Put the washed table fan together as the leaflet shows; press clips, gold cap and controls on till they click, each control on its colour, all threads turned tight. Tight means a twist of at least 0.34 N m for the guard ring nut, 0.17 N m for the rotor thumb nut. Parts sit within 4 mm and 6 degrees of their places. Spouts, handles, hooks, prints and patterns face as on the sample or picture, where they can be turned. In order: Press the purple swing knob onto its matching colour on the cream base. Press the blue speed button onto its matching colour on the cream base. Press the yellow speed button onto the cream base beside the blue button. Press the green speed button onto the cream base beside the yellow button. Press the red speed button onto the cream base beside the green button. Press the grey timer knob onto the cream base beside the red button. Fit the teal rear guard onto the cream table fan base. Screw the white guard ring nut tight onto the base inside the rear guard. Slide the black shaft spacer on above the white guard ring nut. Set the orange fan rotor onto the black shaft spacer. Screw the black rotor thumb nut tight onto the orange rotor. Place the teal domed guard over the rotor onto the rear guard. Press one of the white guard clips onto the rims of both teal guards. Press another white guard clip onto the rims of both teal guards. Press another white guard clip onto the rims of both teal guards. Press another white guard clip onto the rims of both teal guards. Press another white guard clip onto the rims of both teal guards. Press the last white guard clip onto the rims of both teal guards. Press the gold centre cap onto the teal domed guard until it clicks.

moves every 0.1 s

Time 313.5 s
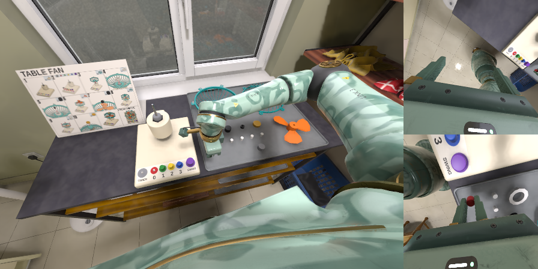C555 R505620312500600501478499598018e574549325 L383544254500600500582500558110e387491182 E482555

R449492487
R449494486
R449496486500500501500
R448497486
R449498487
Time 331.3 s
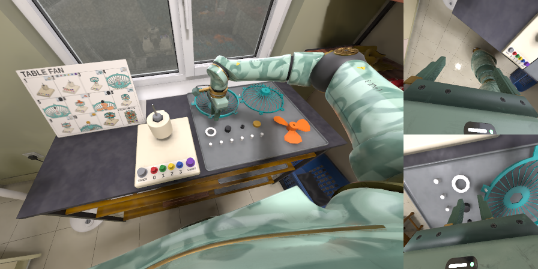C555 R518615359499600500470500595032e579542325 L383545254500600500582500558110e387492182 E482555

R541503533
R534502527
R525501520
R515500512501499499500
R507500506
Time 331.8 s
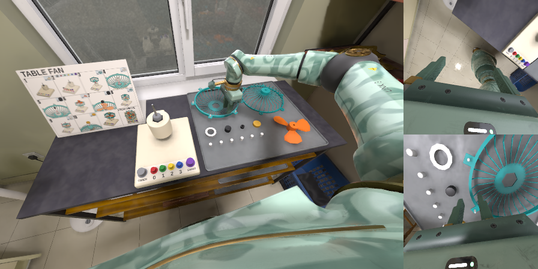C555 R532616370500600500468500595032e584542323 L383545254500600500582500558110e387492182 E482555

R502500502
hold
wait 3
R500504499
R500509499
R499516500
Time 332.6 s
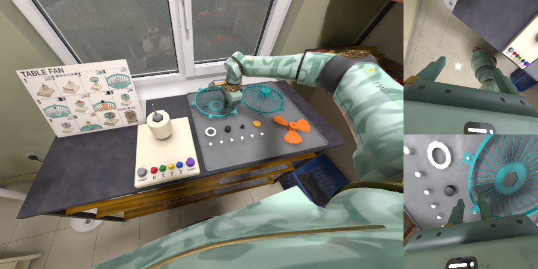C555 R532618370500600501468499595032e584543324 L383545254500600500582500558110e387492182 E482555

R498520500
R499520499
R500517499
R500512499
R500507500
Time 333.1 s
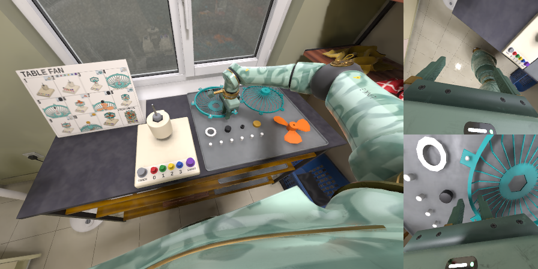C555 R532627370500600501468500595032e582548324 L383545254500600500582500558110e387492182 E482555

R500503500
hold
hold
hold
R500499500500501500468
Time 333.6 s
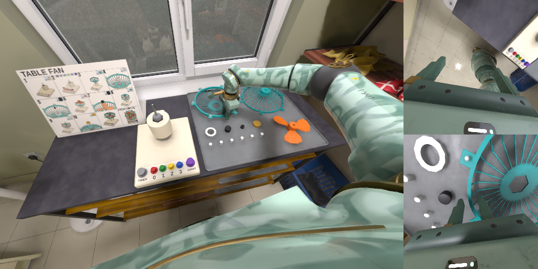C555 R532628370500600501468499595027e582549324 L383545254500600500582500558110e387492182 E482555

hold
hold
hold
hold
hold
R499492499
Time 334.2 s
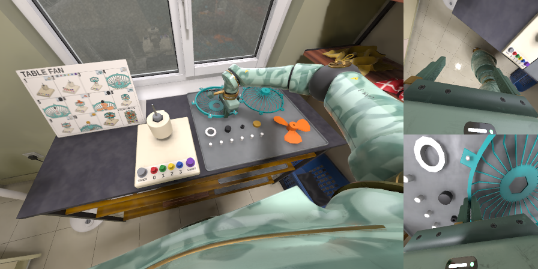C555 R532628370500600500469500595005e581549324 L383545254500600500582500558110e387492182 E482555

R497483497
R492470492
R486461487
R479457481
R474456478
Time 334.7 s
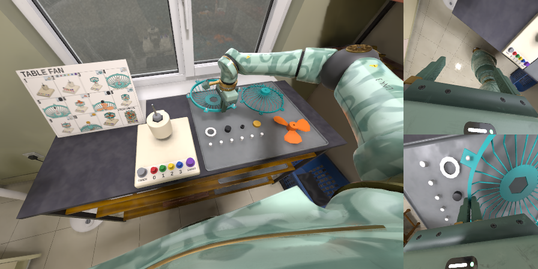C555 R525611364500600501469499595005e583541324 L383545254500600500582500558110e387491182 E482555

R472456476
R472456476
R472457475
R472457475
R472458475
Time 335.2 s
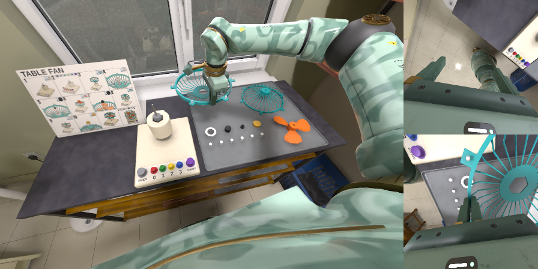C555 R510588351500600501469499595005e578529325 L383545254500600500582500558110e387491182 E482555

R472458476
R472459475500499501500
R471462474
R467471471
R463480468
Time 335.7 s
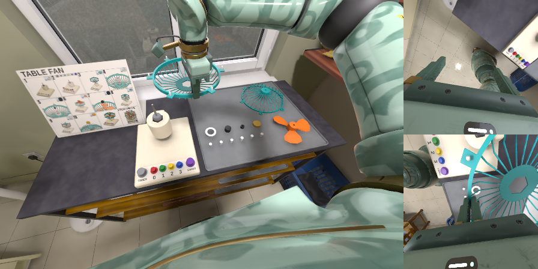C555 R494570338500600501468499595005e567518326 L383545254500600500582500558110e387491182 E482555

R460489465
R459495464
R458499463
R460500464
R465501469e465506496
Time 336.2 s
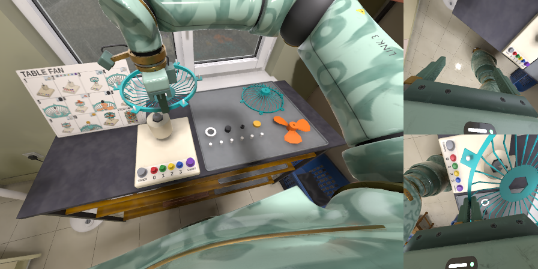C555 R473568319500600501468499595005e547516325 L383545254500600500582500558110e387491182 E482555

R473501476e472507496
R483500485e484504497
R492500493e492500498
R498500498
hold
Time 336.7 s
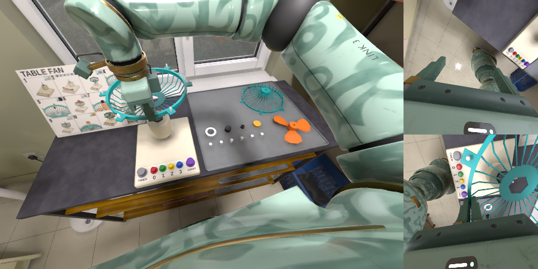C555 R467569314500600501468499595005e538518323 L383544254500600500582500558110e387491182 E482555

hold
hold
hold
R500503499
R500507499500499499500
R500514498500498499500
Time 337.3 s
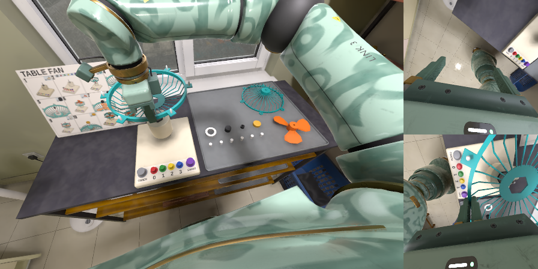C555 R467571314500600500467500595005e538519323 L383544254500600500582500558110e387491182 E482555

R500520499500498499500
R500524499
R500524500500499500500
R500523499
R500521499
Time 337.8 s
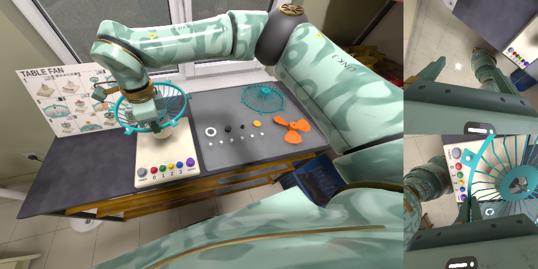C555 R467583313501600500466501594005e537525324 L383544254500600500582500558110e387491182 E482555

R500516500
R500510500
R501505500
hold
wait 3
R500501500
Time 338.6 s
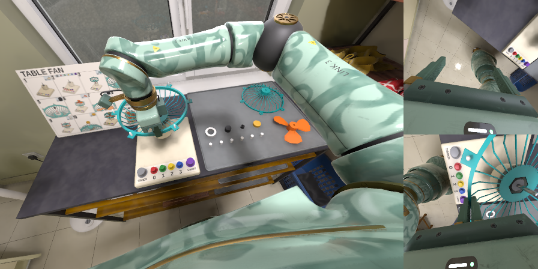C555 R467587314501600500466500594005e537529325 L383544254500600500582500558110e387491182 E482555

R500503500
R500505500
R500506500
R500507499
R500507499
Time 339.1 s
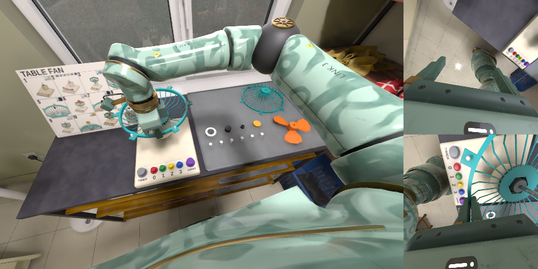C555 R467590314501600500466500594005e537530325 L383544254500600500582500558110e387491182 E482555

R500505500
R500503500
hold
hold
hold
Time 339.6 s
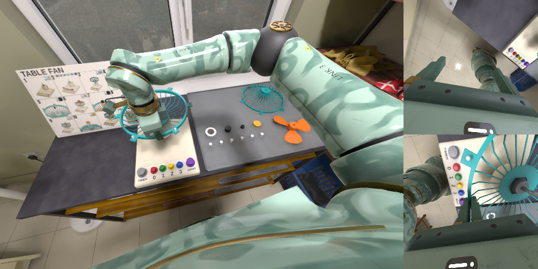C555 R467592314501600500466500594005e537531325 L383544254500600500582500558110e387491182 E482555

R501500500500500500525
hold
hold
hold
R500499499
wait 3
R503492500500501500500
